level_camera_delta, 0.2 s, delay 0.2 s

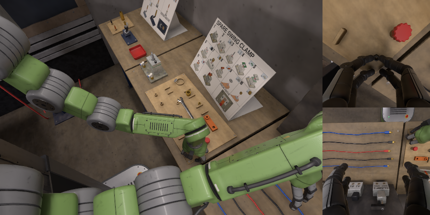R 234 548 117, 0 100 0, -46 0 89, 126, tips 18 -74 147, 18 74 147, -18 74 147, -18 -74 147. L 36 803 266, 0 100 0, 93 0 -38, 10, tips 19 13 146, 18 -13 146, -18 -10 144, -18 15 146. Base. Camera 817, -11 83 54, 99 14 0

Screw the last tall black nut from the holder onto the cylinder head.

R500500500500500500500 L483456542500462500490t500498499i500504499m500500500r500493498 B500500500
